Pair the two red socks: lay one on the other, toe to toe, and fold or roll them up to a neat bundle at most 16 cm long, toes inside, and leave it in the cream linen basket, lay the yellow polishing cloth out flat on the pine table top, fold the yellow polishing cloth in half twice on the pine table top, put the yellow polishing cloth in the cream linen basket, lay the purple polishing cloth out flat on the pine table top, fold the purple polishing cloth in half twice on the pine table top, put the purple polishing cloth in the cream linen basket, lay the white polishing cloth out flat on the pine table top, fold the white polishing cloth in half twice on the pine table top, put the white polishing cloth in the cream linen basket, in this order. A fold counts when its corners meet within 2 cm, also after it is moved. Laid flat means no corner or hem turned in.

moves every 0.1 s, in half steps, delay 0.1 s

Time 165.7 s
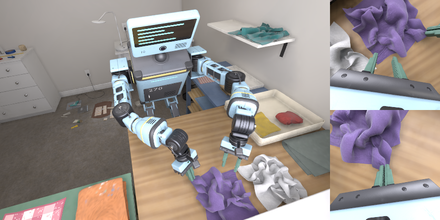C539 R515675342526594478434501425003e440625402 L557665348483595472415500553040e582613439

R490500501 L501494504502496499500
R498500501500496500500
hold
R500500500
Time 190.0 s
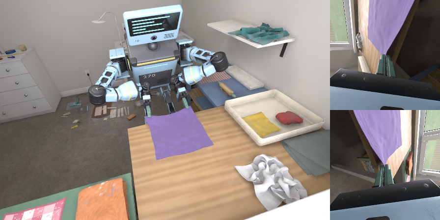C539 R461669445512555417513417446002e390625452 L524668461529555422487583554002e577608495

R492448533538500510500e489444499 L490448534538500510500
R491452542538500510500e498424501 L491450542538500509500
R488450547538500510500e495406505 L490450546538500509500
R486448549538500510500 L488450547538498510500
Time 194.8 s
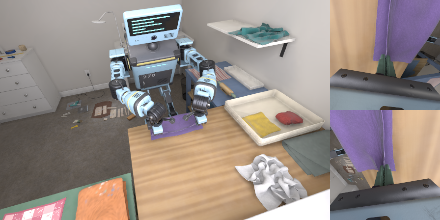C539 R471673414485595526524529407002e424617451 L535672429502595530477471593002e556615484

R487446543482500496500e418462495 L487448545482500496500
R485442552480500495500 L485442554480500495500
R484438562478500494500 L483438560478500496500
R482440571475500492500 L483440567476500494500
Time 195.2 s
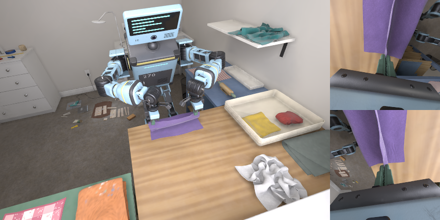C539 R469661424488599511524514404002e407610450 L532660439505599516476486596002e572605492

R480442578475500492500 L481442574473500493500
R479448576476500494500e449460510 L481448574476500494500
R484460564480500495500 L485460560480500495500e526464534
R491476538489500497500 L492476531489500497500e511478518
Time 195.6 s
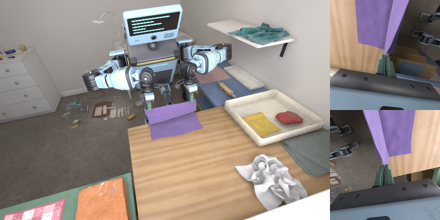C539 R465649440493599492525494403002e393602452 L529649455510599496475506597002e584597502

R499494496498500501500 L501494489e498492501
R509510462507500502500 L510512454507500502500e485512481
R515528440516500504500 L519526431516500504500e470522467
R517542433522500504500 L521542424522500504500
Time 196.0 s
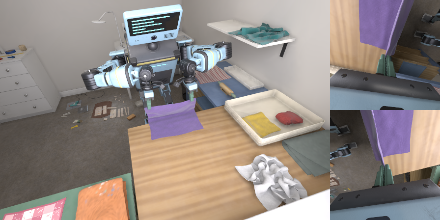C539 R465650436492600495524497403002e394602452 L530649449509600499475503597002e582596501

R517556433527500507500 L518556429526500505500
R517566440527500509500 L515566440529502507500
R516570444527500507500 L515570446527502507500
R514570451524500506500 L514570451525500508500
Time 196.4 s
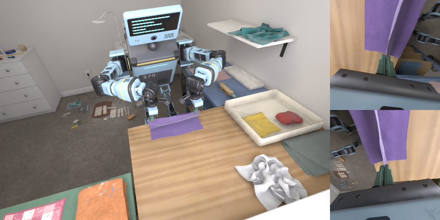C539 R469663422487598516524518405002e407610449 L534662435504598520476482595002e570606491

R511562458522500504500 L511562458522500504500
R510552466518498505500 L507552465518500504500
R507544473514498505500 L505542472513500503500
R505532482509500504500 L505532482509500502500
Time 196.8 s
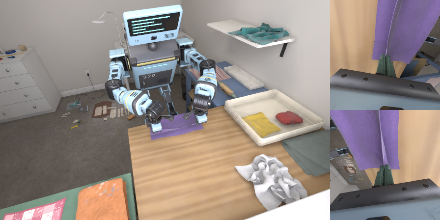C539 R470674415484594529523532408002e419617450 L535673427500595532477469592002e557614485

R504516491 L502516491
R501508498
hold
hold
R498508501500500500511 L500500500502500499511
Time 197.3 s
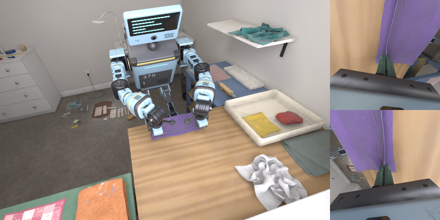C539 R471676413483593531523535409002e427619452 L536676426500594535477466591002e548618482

hold
L500500500
hold
R501498498496500499512 L501500498496500501512
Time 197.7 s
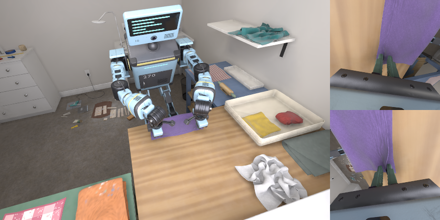C539 R471677414483593532523535409013e427619452 L536676426500593536477466591013e548618482

R503496489489500497500 L504498491489500499500
R504494484484500496515 L504494484484500496515
R506494484482500495500e476482494 L503494481480500495500e529480509
R505492482478500494511 L503492481480500495511
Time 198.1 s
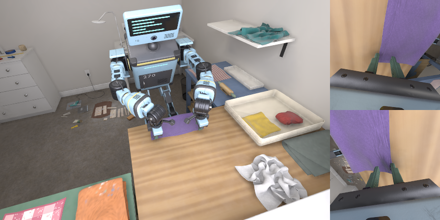C539 R471676412485596525523528407039e424618451 L537675424502596529476472593038e552616483

R505484480478500494500 L505484482478500494500
R504476491478500496509 L500476492477500498509
R506468513479500499500 L485470512477500506500
R507466540480500503516 L467470538479500514516
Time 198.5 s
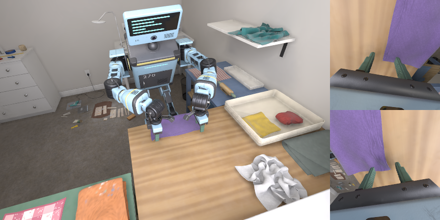C539 R472673408488599509524511404059e417614450 L537672420505599513476489596059e560612486

R508480562486500508500 L451480563482498526500e588488549
R507492571491500511511 L443490571486498531511e583496554
R507496564493498512500 L449496565489500528500
R504496545496500507500 L461498548493500521500
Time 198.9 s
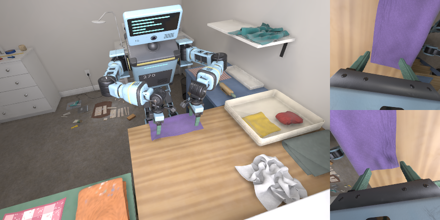C539 R474668420483599497524501403084e411610450 L528667432489599498475499597083e578609496

R502500522499500504500 L480500524497500511500
hold
L498500501
hold
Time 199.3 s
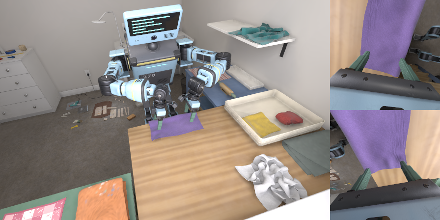C539 R475668426480598495525500403084e412609450 L523667438480598494475501597083e584610500

R501502502 L500504500501502502500
R504512507498504507500 L506512500500504506500
R509522510497506513500 L511522501497504513500
R514534513496506518500 L515536500497506519500
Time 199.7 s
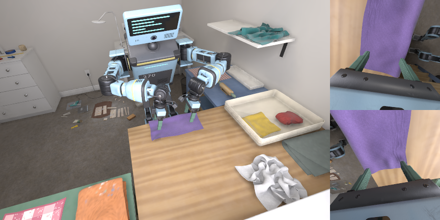C539 R475669426478597495523500403084e413609450 L523668438478597495477500597083e584611500

R511540511495506518500e547510506 L513542501496508518500
R506542507497504511500 L508540500497504511500
R502532499499500504500 L500530500499498504500
R503518487500490500500 L494518502500488500500
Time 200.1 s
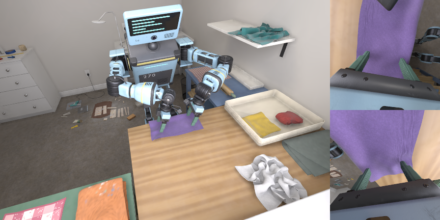C539 R477677429466594493519500402084e422613451 L526677438466594494481500598083e588619504

R510504475500478500500 L489506505500478500500
R515504463500468500500 L486506508500470500500
R520504457500462500500 L482506509500464500500e505490505
R519502454500460500500 L480506512502460499500
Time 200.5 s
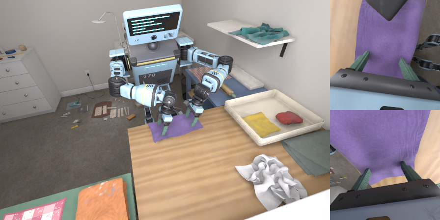C539 R479678424467594489533500406084e424613451 L524677439467594488467500594083e589619505

R519502454500460500500 L480506512502460499500
R521504455499460498500 L482506509500460500500
R521504455499460498500 L482506511500460500500
R521502455500460500500 L482506511500460500500
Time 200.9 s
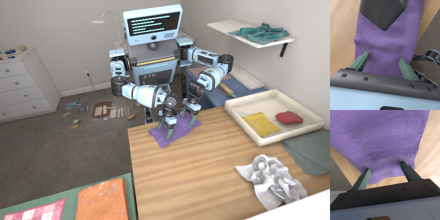C539 R483678414472594480559500419084e427613452 L520677441472594480441500581083e590617505

R522504457500460500500 L482506509500462500500e491490490
R523504461500460500500e513500503 L479506508502462499500
R524502465500462500500e514498505 L477506506502460499500
R527504470500462500500e514502505 L474506503499460498500
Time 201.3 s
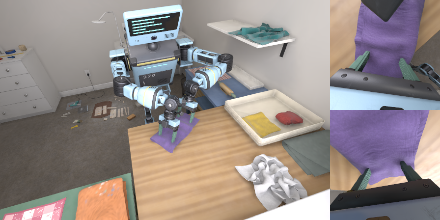C539 R487678406479594473580500440084e430614452 L516677443479594473421500561083e588615504

R531504475499460498500e511502503 L471506502499460498500
R530502481499460498500 L471506500500460500500
R531504485500460500500 L468506498500460500500
R534504487500462500500 L468504498500460500500
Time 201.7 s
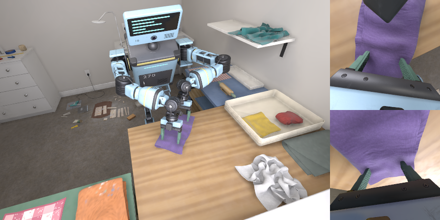C539 R493678400488594468594500465084e433614453 L510677443488594468406500535083e583615499

R534502489500460500500 L468504496500460500500
R534502487500460500500 L468504496502460499500
R534504487500460500500 L466504497501460498500
R534504489499462498500 L466504499499460498500
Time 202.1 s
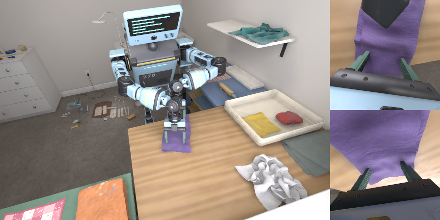C539 R501678397499594466600501497084e437616454 L503677443499594466400500503083e572616491

R530502490499464498500 L470504498500462500500e454500475
R527502491500470500500 L477504498500470500500e459498480
R519496495500478500500 L483496498500478500500
R510470497 L492472500
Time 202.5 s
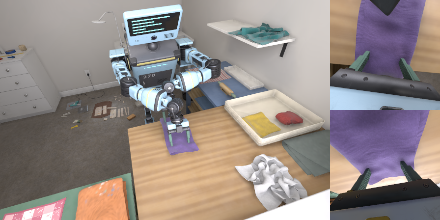C539 R507678395507594467598500521084e440617456 L497677443507594467402500479083e564616487

R496450501501502498495 L499452502499502496495
R481452513504518493500 L506454507495516491500
R466468521505530488490e441470481 L510468508494526487495
R463482523505534486500 L514482507494530485500
